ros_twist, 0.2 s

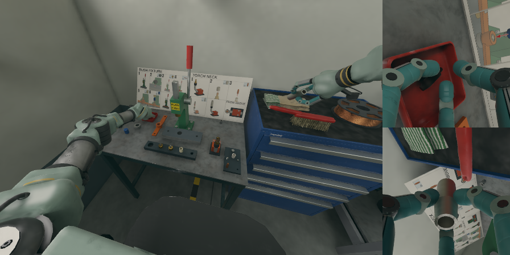R 696 -300 332, 66 24 -71, -62 71 -33, 20, tips 0 -18 145, 15 9 145, -16 10 145. L 768 507 37, 73 29 -62, 58 23 78, 19, tips 0 18 147, 15 -9 147, -15 -9 146. Base. Head 14 42. Camera 108 20 590, 72 18 -67, 24 -97 0

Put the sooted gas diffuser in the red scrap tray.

right_twist: {linear: {x: 0.000, y: 0.000, z: 0.000}, angular: {x: 0.00, y: 0.00, z: 0.00}}
right_gripper: {position: 0.005}
right_thumb: {thumb_x: 0.000, thumb_y: 0.000, thumb_z: 0.000}
right_index: {index_x: 0.000, index_y: 0.000, index_z: 0.000}
right_middle: {middle_x: 0.000, middle_y: 0.000, middle_z: 0.000}
left_twist: {linear: {x: -0.019, y: -0.009, z: 0.099}, angular: {x: 0.00, y: 0.00, z: 0.00}}
left_gripper: {position: 0.019}
left_thumb: {thumb_x: 0.000, thumb_y: 0.000, thumb_z: 0.000}
left_index: {index_x: 0.000, index_y: 0.000, index_z: 0.000}
left_middle: {middle_x: 0.000, middle_y: 0.000, middle_z: 0.000}
cmd_vel: {linear: {x: 0.000, y: 0.000}, angular: {z: 0.00}}
head: {pan: 0.00, tilt: 0.00}
